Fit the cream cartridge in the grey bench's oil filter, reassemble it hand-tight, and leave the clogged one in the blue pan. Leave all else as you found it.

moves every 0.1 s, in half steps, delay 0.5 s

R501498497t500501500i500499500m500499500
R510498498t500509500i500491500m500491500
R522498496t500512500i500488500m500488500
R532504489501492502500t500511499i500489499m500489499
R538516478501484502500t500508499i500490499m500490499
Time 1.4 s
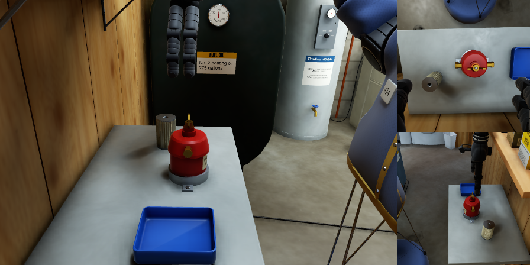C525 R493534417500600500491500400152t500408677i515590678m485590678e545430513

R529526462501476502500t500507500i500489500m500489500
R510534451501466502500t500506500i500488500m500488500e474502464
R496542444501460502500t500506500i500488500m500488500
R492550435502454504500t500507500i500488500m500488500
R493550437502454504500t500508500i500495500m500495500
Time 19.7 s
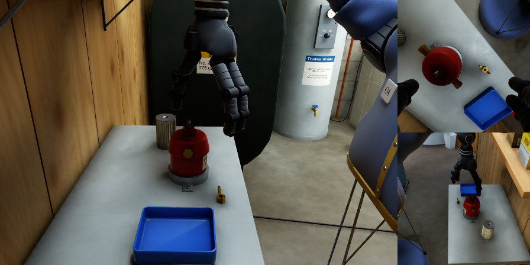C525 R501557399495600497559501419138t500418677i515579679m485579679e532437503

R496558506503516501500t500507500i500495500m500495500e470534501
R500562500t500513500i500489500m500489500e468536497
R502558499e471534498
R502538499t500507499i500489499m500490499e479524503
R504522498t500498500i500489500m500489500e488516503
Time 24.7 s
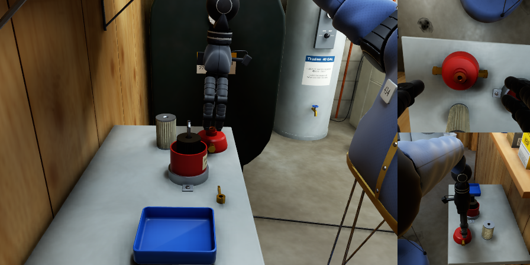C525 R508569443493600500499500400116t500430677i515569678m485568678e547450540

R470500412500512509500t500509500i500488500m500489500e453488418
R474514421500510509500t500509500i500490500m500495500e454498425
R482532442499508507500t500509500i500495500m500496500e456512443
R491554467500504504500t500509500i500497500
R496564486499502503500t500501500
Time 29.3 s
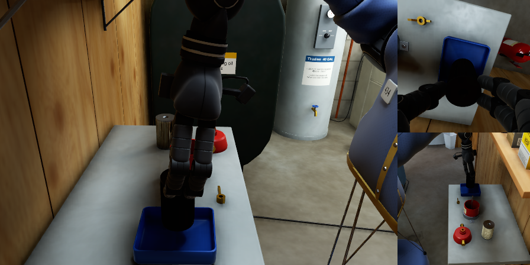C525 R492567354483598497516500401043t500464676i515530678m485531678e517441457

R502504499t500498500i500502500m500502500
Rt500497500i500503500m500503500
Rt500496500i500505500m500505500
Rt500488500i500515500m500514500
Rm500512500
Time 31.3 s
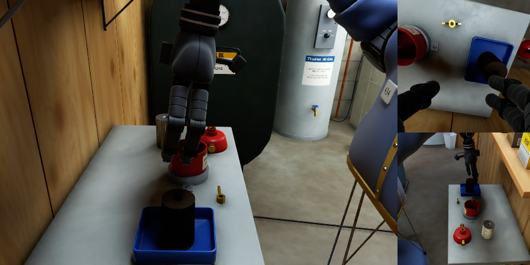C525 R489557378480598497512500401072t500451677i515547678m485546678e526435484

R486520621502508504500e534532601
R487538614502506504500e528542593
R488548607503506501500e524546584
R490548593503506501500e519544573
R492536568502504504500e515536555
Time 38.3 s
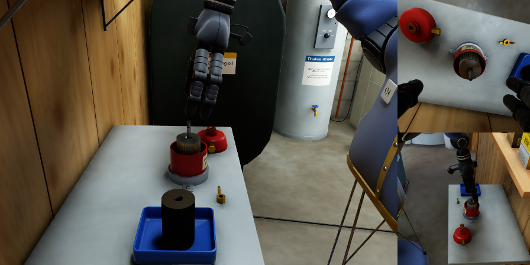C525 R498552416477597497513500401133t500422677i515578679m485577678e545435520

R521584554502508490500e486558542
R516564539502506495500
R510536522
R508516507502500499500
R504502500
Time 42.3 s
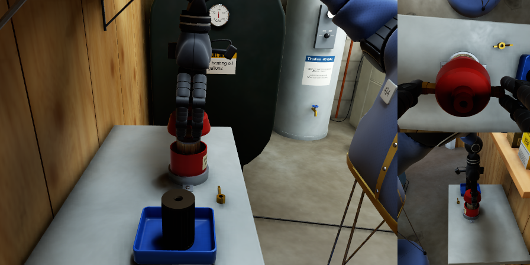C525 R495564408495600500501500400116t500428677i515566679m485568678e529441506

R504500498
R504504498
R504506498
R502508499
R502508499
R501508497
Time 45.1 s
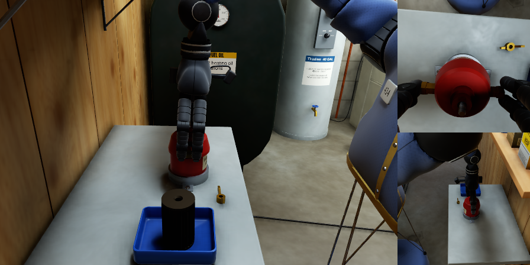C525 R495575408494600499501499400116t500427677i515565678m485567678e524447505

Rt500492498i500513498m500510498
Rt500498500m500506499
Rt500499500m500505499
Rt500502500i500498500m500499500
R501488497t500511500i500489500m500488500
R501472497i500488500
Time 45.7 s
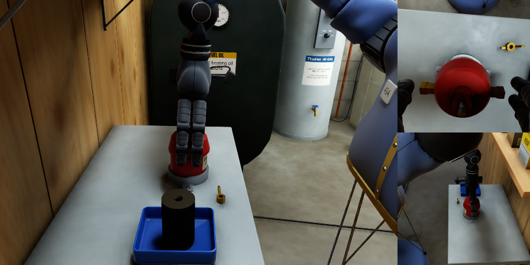C525 R495576408495600500501500400152t500409677i515588679m485586679e524447505

R504448498t500510499i500489499m500490499
R504430498t500507499i500490499m500490499e532466507
R503422496500496500500t500506500i500489500m500489500e537460505
R504422494502492499500t500506500i500488500m500488500e534464502
R507442488502480499500t500507500i500487500m500488500e524474495
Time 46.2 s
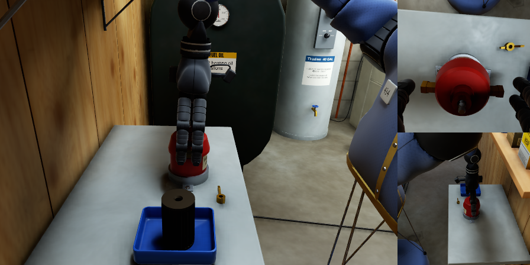C525 R495573408494600500501500400140t500418678i515580679m485580679e525446505

R512466479502464499500t500508499i500488500m500488500e513480490
R517488474503454496500t500508499i500488500m500488500e503488483
R520500471503448496500t500508500i500488500m500488500e499492478
R521504470504446498500t500509500i500488497m500488497e496494478
R521502470502444499500t500510500i500488491m500488491e496492478
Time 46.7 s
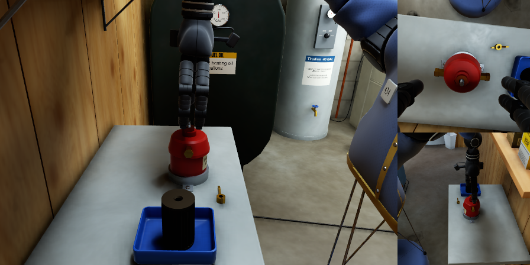C525 R496554407494600500509500400113t500428677i515564678m485564678e534436506

R521502470502444499500t500510500i500487486m500488486e496492478
R520504471502446499500t500510500i500488485m500488485e497492475
R519504469502446499500t500511494i500489490m500489490
R520504471503446501500t500512490i500490496m500489496
R521508470503444501500t500512485i500494499m500492499
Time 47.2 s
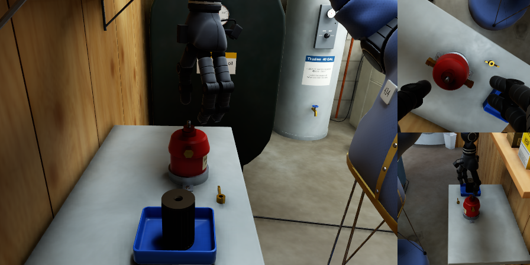C525 R500554400497600500555502417080t500441677i515544675m485544675e535432499

R521512470503446501500t500513487i500495500e495494471
R520518471503448501500t500510492i500497500e495494469
R520524473503448501500t500507497e490500469
R520528473503448501500t500505499e486504471
R519528474501452502500t500505500e487506473
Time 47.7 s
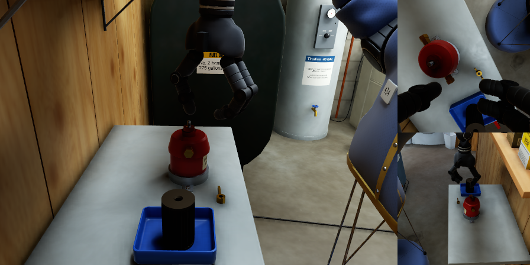C525 R506556392496600501590504456045t500460667i515528660m485527661e534429491

R515522480500462500500e489504481
R511514486500474500500e491504486
R506506493500488500500e496504495
Re496506502
hold
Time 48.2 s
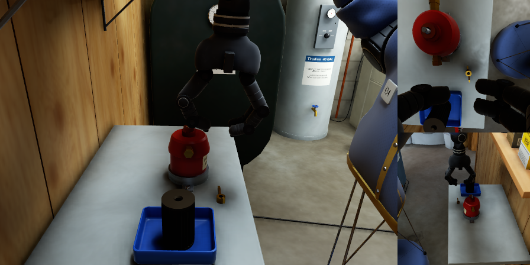C525 R510563385495600501600505504031t500472659i515525660m485525660e532428481

hold
R502512499
R503526501
R503540501
R502546499
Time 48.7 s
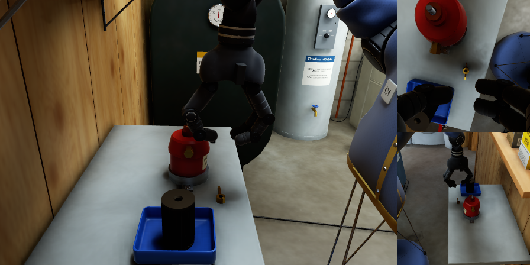C525 R512565383495600501599505516028t500474659i515525660m485525660e531429479

R501552497
R501552497e473526484
R501550497
R504550498
R504550498
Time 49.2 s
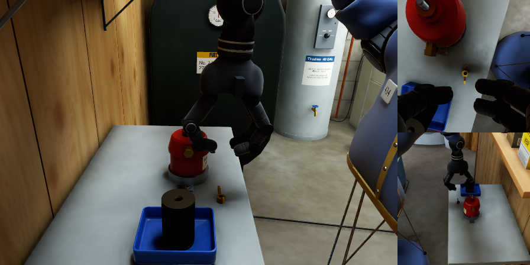C525 R512573384495600501599504516028t500474659i515525660m485525660e526433478

R502552499
R500550500501500502500
R502544499e478528486
R504530498e486518489
R502518499e489514496
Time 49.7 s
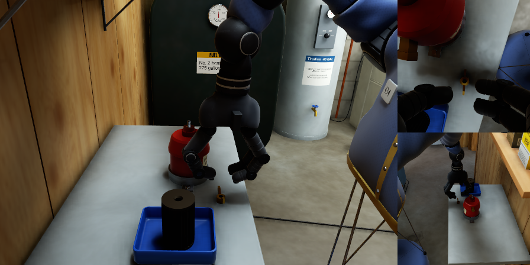C525 R512588383496600501599504516028t500474659i515525660m485525660e518441473

Re494508501
R501500497
Rt500503500i500496500m500496500
Rt500504500i500495500m500495500
Ri500495500
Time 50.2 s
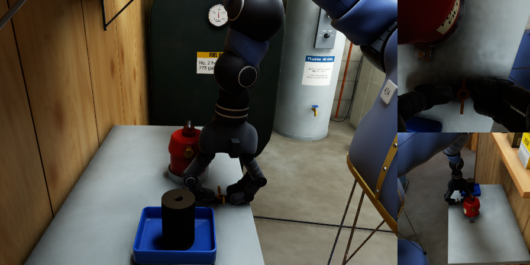C525 R512599384495600501599505516028t500474659i515525660m485525660e513448470

Rt500504500i500495500m500495500
Ri500495500m500495500
Rt500503500i500495500
Rt500504500i500495500m500495501
Rt500504500i500495500m500495501
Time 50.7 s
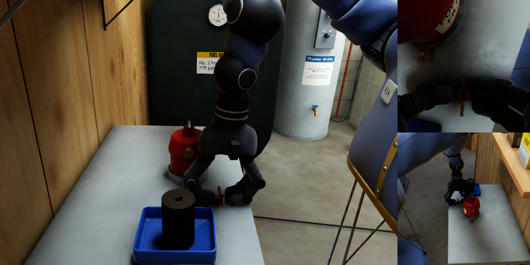C525 R512599383495600501599505516021t500477659i515520660m485521660e513448470

Rt500504500i500495500m500495500
Rt500501500i500495500m500495500
Rt500501498i500499499m500499499
Rt500503497i500498498m500498498
Rt500505496i500498497m500497497
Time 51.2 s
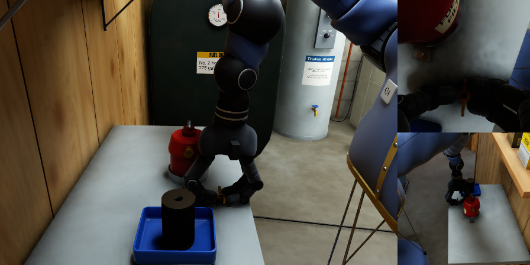C525 R512599383495600501599505516009t500482659i515514660m485514660e513448470

Ri500497498m500497498
Rt500505498i500496498
Rm500496499
hold
hold
R502490499
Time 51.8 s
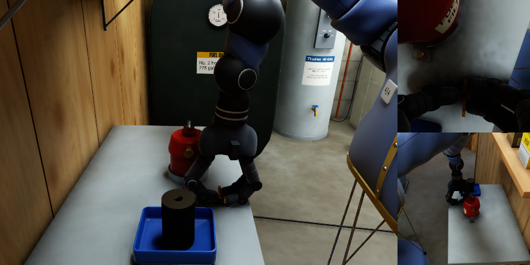C525 R512599383495600501599505516006t500483658i515512660m485512660e513448470

R502478499
R502458499
R502438499e530464521
R502414499e544450528
R499396498500498500500e554444535
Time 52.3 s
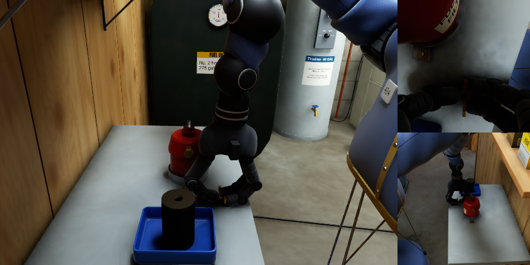C525 R512599383495600501599505516006t500483658i515512660m485512660e513448470

R498400501500496500500e552448535
R496416506501494497500e544460532
R486436518501484497500
R478450528502474499500
R469458543502464499500
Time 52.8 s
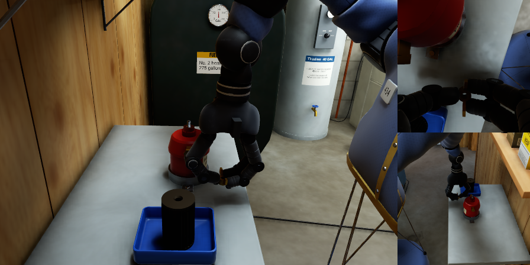C525 R512583384494600501598505516006t500483658i515512660m485512660e523436476

R461462554501456497500
R457476560501450497500e525496554
R457492560502450499500e519500546
R460500552502454499500e513502538
R468502541502462499500
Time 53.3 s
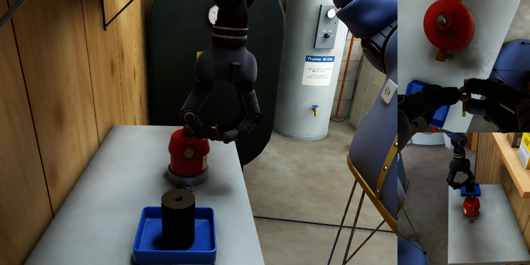C525 R508564389495600500595505532006t500483658i515512660m485512660e534428487

R480506527501476502500
R491512513501488502500
hold
R502502499
hold
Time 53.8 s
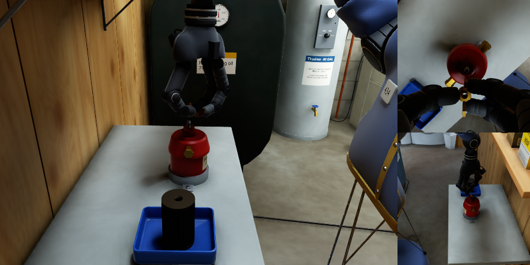C525 R496560405498600498571503570006t500483658i515512660m485512660e539428499

hold
Rt500504499m500495497
R503500496
R504504498
R504506498
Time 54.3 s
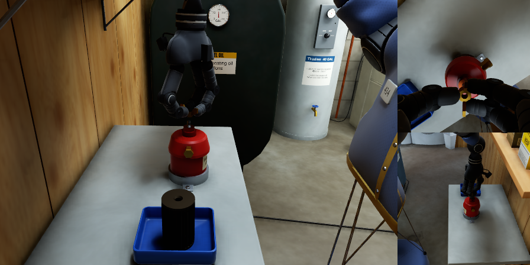C525 R494562408498600498565503576006t500483658i515512660m485512660e539429500

R504508498
R503508496
R501510497
R502510499
R501498497
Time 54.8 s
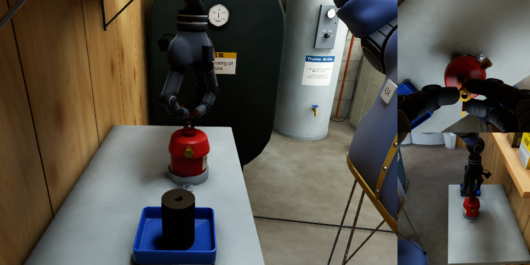C525 R495563408497600499565503576006t500483659i515512660m485512660e538429500

R501496497
hold
hold
hold
hold
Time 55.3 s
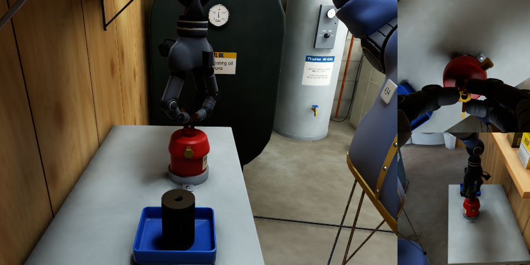C525 R495565408497600498565503576005t500483658i515511659m485511659e537430500

hold
R502500499
R502502499
hold
R501502497
R500502496
R503502496
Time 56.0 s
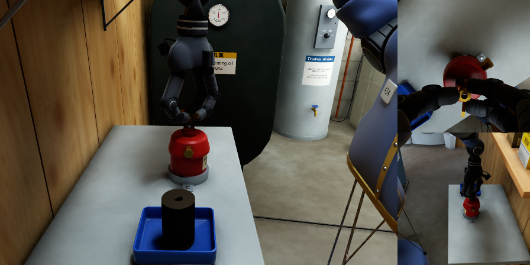C525 R495565408497600499565503576006t500483659i515512660m485511659e537430500

hold
R504500498
R504500500
hold
R503502501
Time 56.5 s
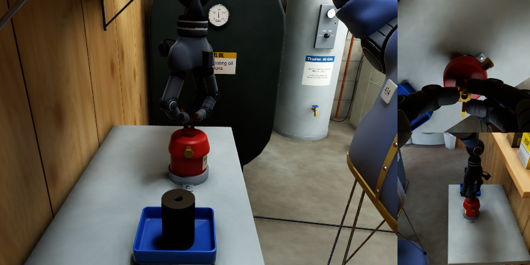C525 R495565408497600499565503576006t500483658i515511659m485511659e537430500

R501502502
R498500501
R497500499i500497499m500497498
R498502496
R499502494
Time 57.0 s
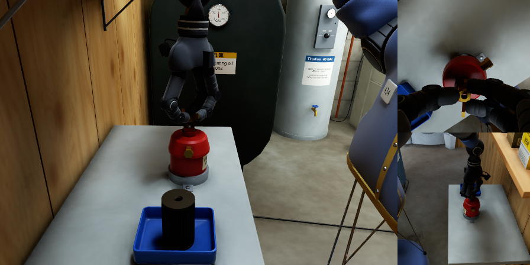C525 R495565408497600498565503576006t500483658i515511659m485511659e537430500

R501500493
R504500494
R505498496
R507496497
R508496498
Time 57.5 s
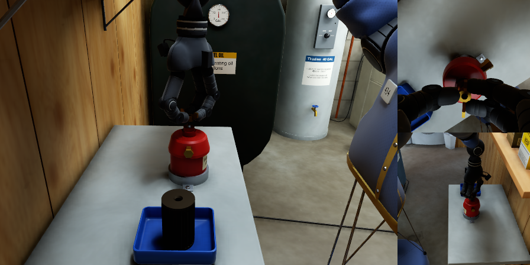C525 R494565408497600498565503576006t500483658i515512660m485512659e537431500

R507498501
R505498502
R504498503
hold
R503498501
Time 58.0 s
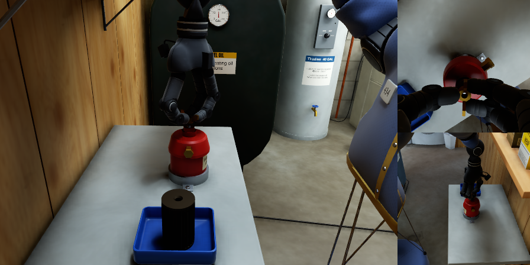C525 R495566408497600498565503576006t500483659i515511660m485512659e537431500

hold
hold
hold
R501498497
hold
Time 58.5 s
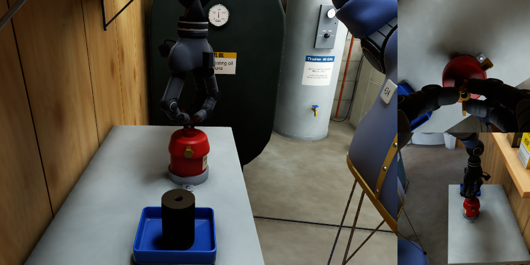C525 R495566408497600498565503576006t500483659i515511660m485512659e537431501

R501502497
R501508497
R501510497
R504508498t500505497m500497499
R504504498
hold
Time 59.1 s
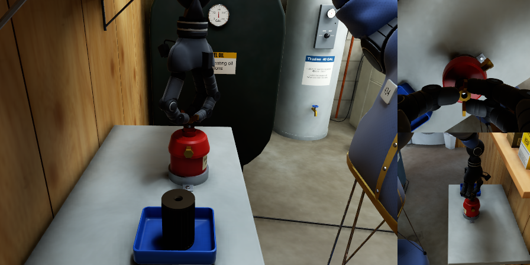C525 R495566408498600499565503576006t500483659i515511660m485512659e536431500

hold
R504502498500522500500e496504500
R504502498500548500500
R504504498500572500500
R504504498500588500500e485516500
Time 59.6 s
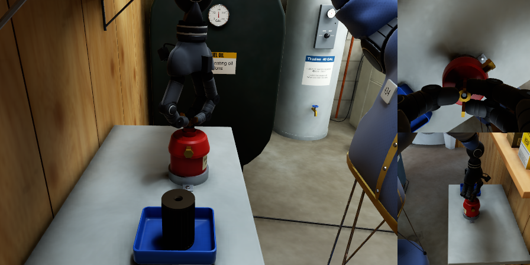C525 R494568408497600498565503576006t500483658i515511659m485511658e535432500

R504502498502590499500
R504502498502584499500
R504502498500566500500e489514501
R504502498500548500500t500504498m500498500
R504500498500526500500t500501500i500499500m500499500
